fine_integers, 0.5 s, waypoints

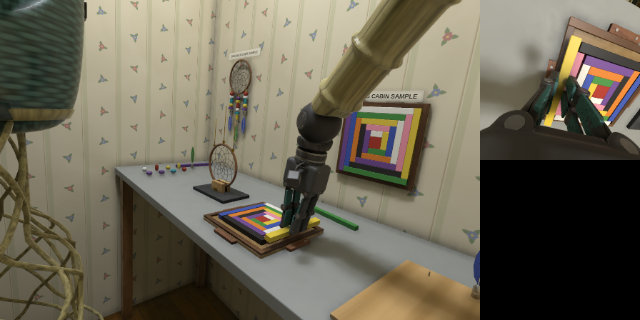R 565 -278 52, 1 13 -99, 0 99 13, 15. Camera 105 -618 289, 63 75 -18, 77 -63 8
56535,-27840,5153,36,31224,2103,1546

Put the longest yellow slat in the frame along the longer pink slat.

56568,-27670,4287,-105,31225,2255,0
